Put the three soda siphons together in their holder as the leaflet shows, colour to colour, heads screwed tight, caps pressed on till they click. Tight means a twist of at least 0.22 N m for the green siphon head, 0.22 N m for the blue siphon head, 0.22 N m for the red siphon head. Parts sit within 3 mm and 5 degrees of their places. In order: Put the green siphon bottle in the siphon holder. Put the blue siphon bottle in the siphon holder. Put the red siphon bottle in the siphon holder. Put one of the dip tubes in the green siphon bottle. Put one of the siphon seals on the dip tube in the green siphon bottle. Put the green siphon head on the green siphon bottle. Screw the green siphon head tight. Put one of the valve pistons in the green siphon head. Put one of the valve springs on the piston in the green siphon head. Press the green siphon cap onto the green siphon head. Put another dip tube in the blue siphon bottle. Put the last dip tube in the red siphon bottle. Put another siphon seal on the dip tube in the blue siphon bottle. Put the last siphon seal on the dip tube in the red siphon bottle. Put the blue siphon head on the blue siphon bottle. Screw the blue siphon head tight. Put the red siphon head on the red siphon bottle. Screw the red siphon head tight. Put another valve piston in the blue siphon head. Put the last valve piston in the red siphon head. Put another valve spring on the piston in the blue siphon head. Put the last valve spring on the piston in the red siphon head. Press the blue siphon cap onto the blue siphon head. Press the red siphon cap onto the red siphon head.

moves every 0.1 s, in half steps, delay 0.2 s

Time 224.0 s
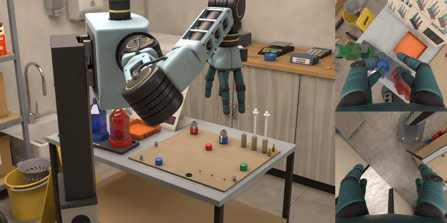C519 R533589522500600500475500597111t519434631i519566631m481566631r481434631e492569467 L436647754500592538600500502022t518519631i519481631m481481631r481519631e411619665

L615546441480494498500
L612550438480494498500
L603558438482494498500e539524503
L595570439482494498500e537524498
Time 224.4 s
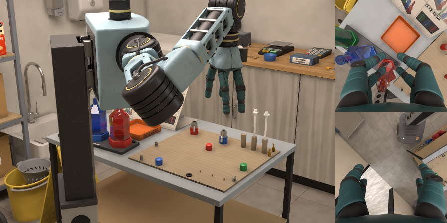C519 R533589522500600500475500597111t519434631i519566631m481566631r481434631e492569467 L455655744498596528600500506022t518519631i519481631m481481631r481519631e417623667

L585582441484494497500e535524492
L578594443484494497500e537526485
L570600446486496496500
L568604447487496498500
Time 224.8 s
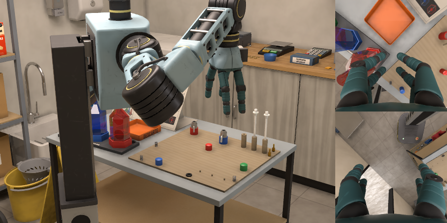C519 R533589522500600500475500597111t519434631i519566631m481566631r481434631e492569467 L470668734498598519600500510022t518519631i519481631m481481631r481519631e424627666

L562602447489496498500
L555592451490496497500
L543574460493498498500
L530554470495498498500
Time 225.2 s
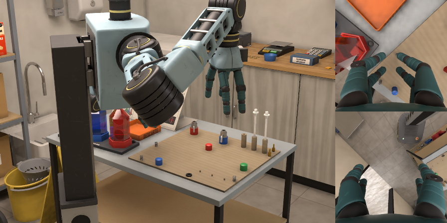C519 R533589522500600500475500597111t519434631i519566631m481566631r481434631e492569468 L480685725498599512599501512022t518519631i519481631m481481631r481519631e431631662

L519534481
L509518490497500499500
hold
hold
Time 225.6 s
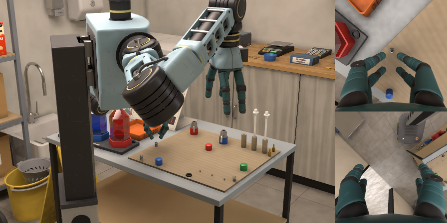C519 R533589522500600500475500597111t519434631i519566631m481566631r481434631e492569467 L485692721499600509599500513022t518519631i519481631m481481631r481519631e434633660

hold
L498500501
hold
hold
L496502501e493496505
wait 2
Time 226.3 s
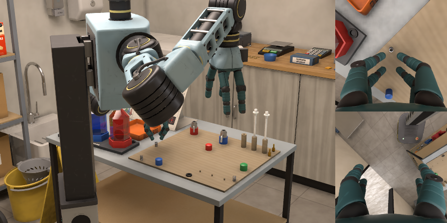C519 R533589522500600500475500597111t519434631i519566631m481566631r481434631e492569467 L485692721499600509599500513022t518519631i519481631m481481631r481519631e434633660

hold
hold
L498504501
L499510503
L499522503
